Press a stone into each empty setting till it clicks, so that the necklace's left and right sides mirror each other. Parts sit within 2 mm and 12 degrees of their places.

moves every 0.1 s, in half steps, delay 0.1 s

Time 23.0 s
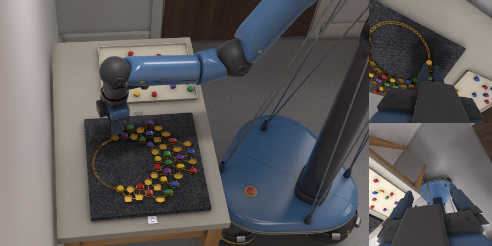C552 R517817635500600500544500590094e594782637 L479838502500600500461500592015e555785527

L501502501500500500500
L500500500
hold
hold
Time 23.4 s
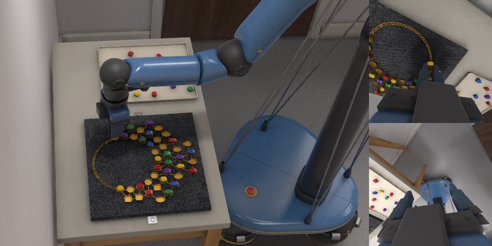C552 R517817636500600500544500590094e594782637 L479838502500600500460500592015e555785527

hold
L501510501
L501520501
L500520500
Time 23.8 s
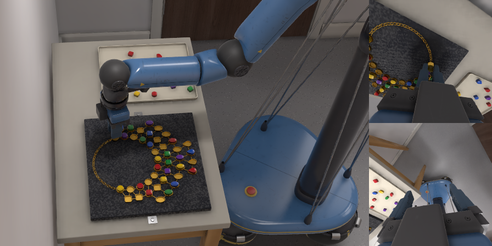C552 R517817636500600500544500590094e594782637 L479841502500600500460500592015e555786527

L500516500
L500516500
L501518499
L500522500
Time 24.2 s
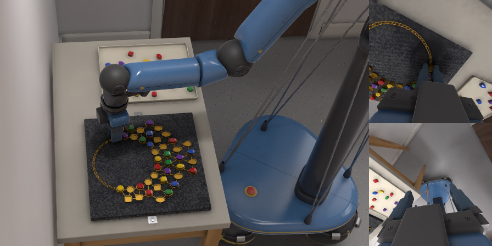C552 R518817636500600500544500590094e594782637 L479843502500600500460500592015e555785527

L500534500
L500536500
hold
hold
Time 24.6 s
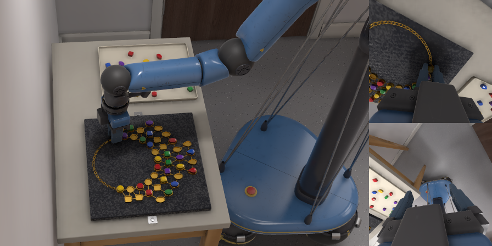C552 R518817636500600500544500590094e594782637 L479844502499600500460500592015e554785526

hold
L500514500
L500500500501500499510
L501498501501500499504
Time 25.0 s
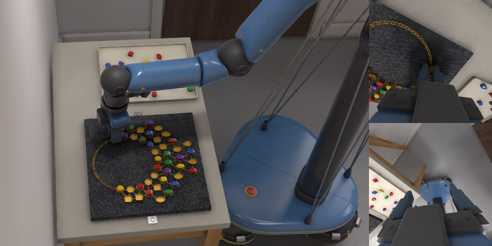C552 R518817636500600500544500590094e594782637 L479844502500600500460500592015e555785527

hold
hold
hold
hold
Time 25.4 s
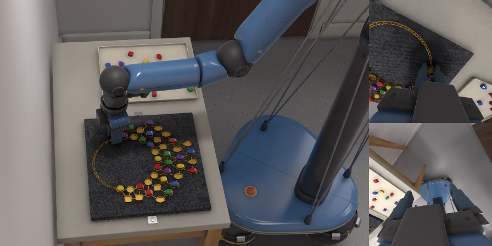C552 R517817636500600500544500590094e593782637 L479845502500600500460500592020e555786527

L501494501
L501486501
L502476504
L505476518
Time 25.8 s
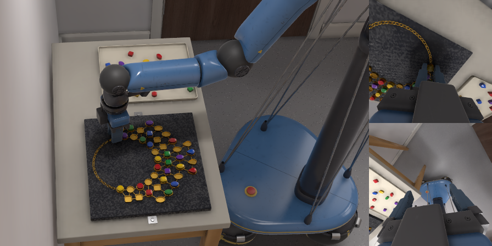C552 R517817636500600500544500590094e594782637 L479842502500600500460500592019e555786527

L510480536
L515484557500502500500
L520488576
L523492587500502500500
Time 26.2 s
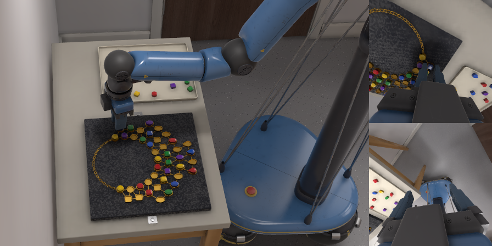C552 R517817636500600500544500590094e594782637 L482838514500600500461500592019e560789532

L523496590500504500500
L523500590
L523500590501502499500
L523500590501502499500
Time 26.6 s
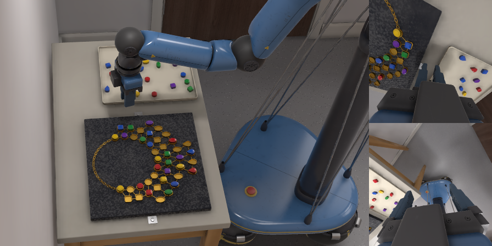C552 R517817636500600500544500590094e594782637 L487838531500600500463500593019e565791537

L523500590500504500500
L523500590
L522500591
L523504590503502500500
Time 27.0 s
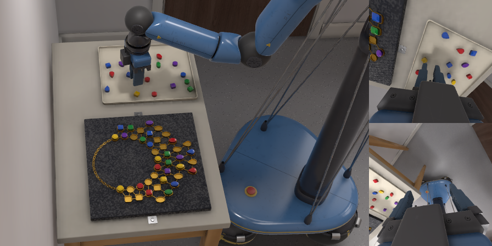C552 R517817636500600500544500590094e594782637 L492838554500600499464501593019e571793544

L523508590503504500500
L520512584
L518516574500502500500
L515514557
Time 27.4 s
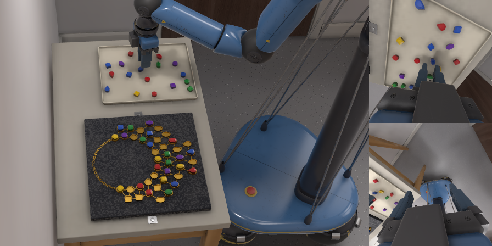C552 R517817636500600500544500590094e594782637 L497840571500600500466500594019e572793547

L510510536
L503506517
L502504504
hold
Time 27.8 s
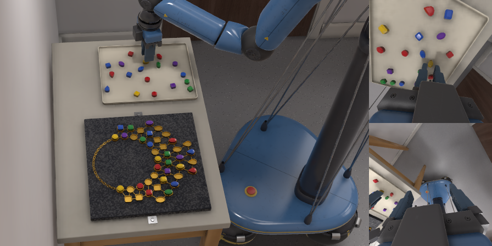C552 R517817636500600500544500590094e594782637 L499842578500600500467500594019e573793549

hold
L500500500
hold
L500500500500502500500
hold
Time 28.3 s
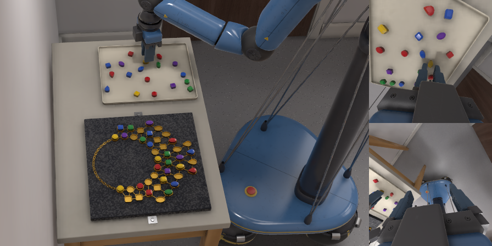C552 R517817636500600500544500590094e594782637 L499842578500600500467500594019e573793549

hold
L500506500
L500514500
L500518500
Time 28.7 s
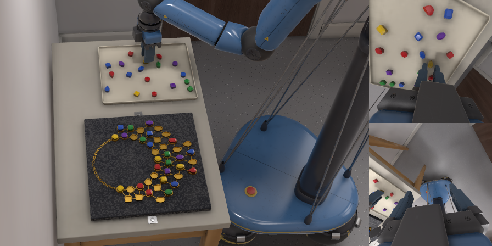C552 R517817636500600500544500590094e594782637 L499844578500600500467500595019e573793549

L500514500
L501510499
hold
L500502500
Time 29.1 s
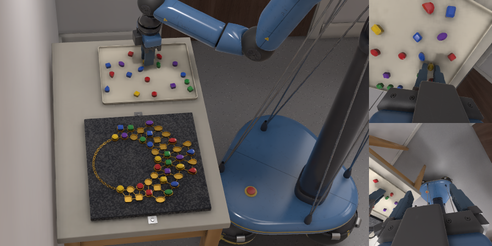C552 R517817636500600500544500590094e594782637 L499847577500600500467500595019e573793549

L500500500500500500481
hold
hold
hold
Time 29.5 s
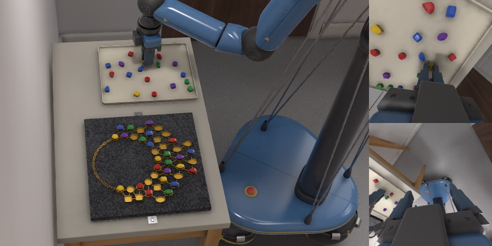C552 R517817636500600500544500590094e594782637 L499847577500600500467500595012e573793549

hold
hold
L500486500
L501472499
L506464481500502500500
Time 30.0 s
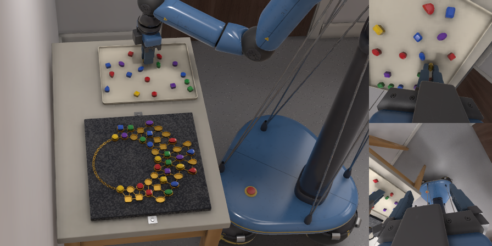C552 R517817636500600500544500590094e594782637 L499844577500600500468500595012e573793549

L513464460
L520468434500504500500
L527476416500506500500
L529484407499506499500
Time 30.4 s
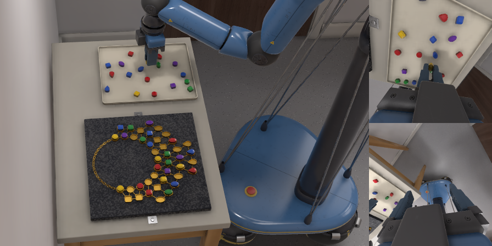C552 R517817636500600500544500590094e594782637 L502837564499600501471499596012e579795545

L530492403499506499500
L530498400499506499500
L530500400500506500500
L530500403500506500500
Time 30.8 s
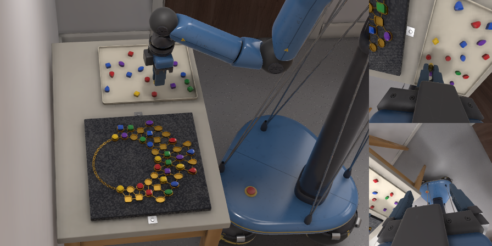C552 R517817636500600500544500590094e594782637 L509836542500600501475499597012e587796541

L530500403497506500500
L530502400497506500500
L530502400499506499500
L529502401499506499500
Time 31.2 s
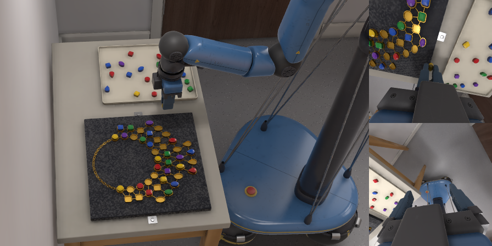C552 R517817636500600500544500590094e594782637 L515836520500600501479499598012e591797539

L529504401499506499500
L528508406499506499500
L524508416497506500500
L519508436497504500500
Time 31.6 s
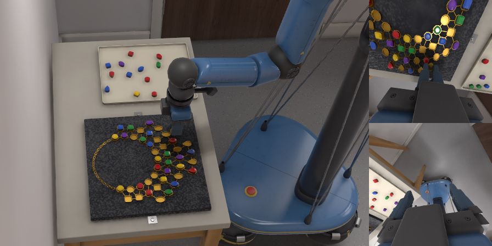C552 R517817636500600500544500590094e594782637 L521837500500600501484499599012e590797537

L513506457
L505504480500502500500
hold
L500502500
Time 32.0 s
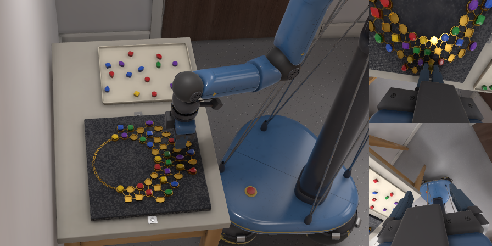C552 R517817636500600500544500590094e594782637 L523838494500600500485500599012e589796536

hold
hold
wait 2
L501510501
L501520501
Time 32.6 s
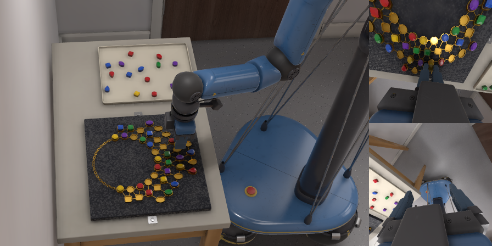C552 R517817636500600500544500590094e594782637 L523839494500600500485500599012e589796536

L501522501
L500518500
L500516500
L500516500
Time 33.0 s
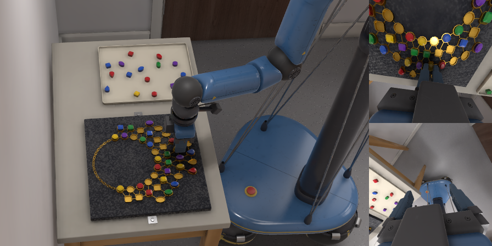C552 R517817636500600500544500590094e594782637 L523844495500600500485500599012e590797536

L501520501
L501528501
L503530500
hold
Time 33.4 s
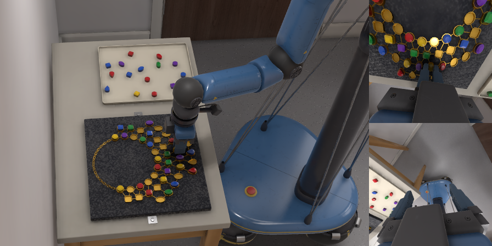C552 R518817636500600500544500590094e594782637 L523844495498600499485500599013e590796537

hold
L503512500
L501500501500500497510
L501498501500500497505
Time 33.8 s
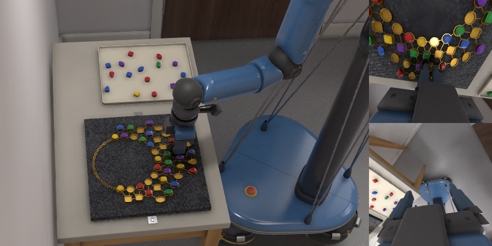C552 R517817636500600500544500590094e594782637 L523844495499600500485500599012e591797537

hold
hold
hold
hold
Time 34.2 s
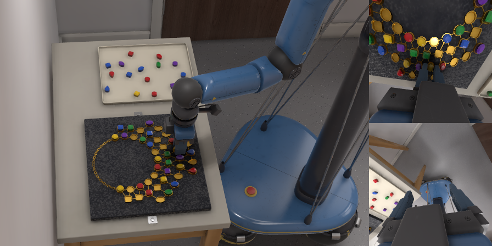C552 R517817636500600500544500590094e593782637 L523844495500600500485500599017e591797537

L501498499
L501490499
L500480503
L492476517500504500500
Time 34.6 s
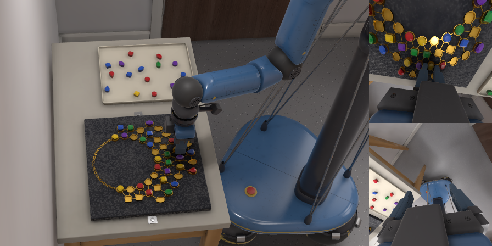C552 R517817636500600500544500590094e594782637 L523842495500600500485500599017e590797537

L486480536500508500504
L479484557500512500500
L472488575500516500500
L469492583500518500500
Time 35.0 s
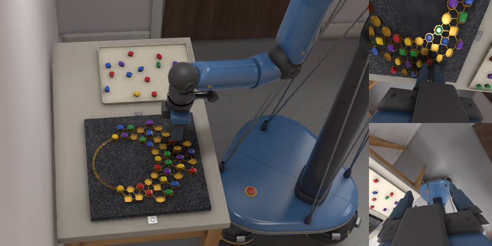C552 R517817636500600500544500590094e594782637 L519838507500600499494501600021e590797538

L468496587503518500500
L468498587503520500500
L468500587500520500500
L466500589500520500500
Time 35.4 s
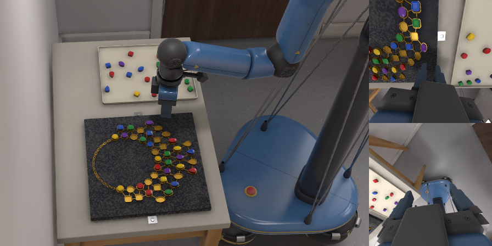C552 R517817636500600500544500590094e594782637 L512838526500600499509501600021e589796539

L465500588501520501500
L465504588501518501500
L466508586503518500500
L469512583503518500500
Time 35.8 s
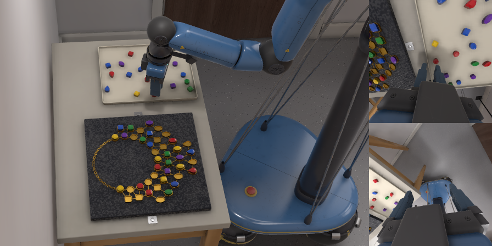C552 R517817636500600500544500590094e594782637 L504839546500600500524500597021e582796541

L472516575501516501500
L479514555500512500500
L486508536500508500500
L494506519
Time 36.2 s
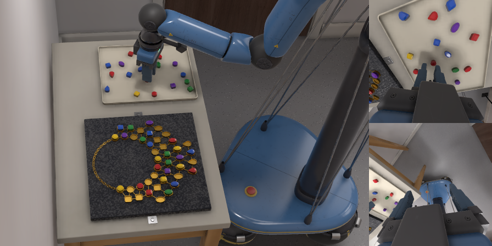C552 R517817636500600500544500590094e594782637 L500842559500600499533501594021e577795544

L499504504501502501500
hold
hold
L500500500
